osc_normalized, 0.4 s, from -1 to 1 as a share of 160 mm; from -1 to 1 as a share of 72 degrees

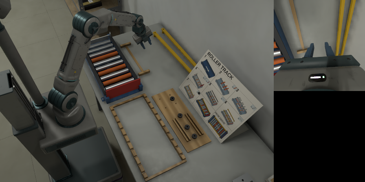R 640 239 955, 35 2 -94, 93 5 35, 37. Base. Camera 110 -785 1967, 25 56 -79, 91 -41 0

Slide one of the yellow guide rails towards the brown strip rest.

[0.578, -0.086, 0.000, 0.001, -0.075, 0.008, 0.32, 0.000, 0.000, 0.000]
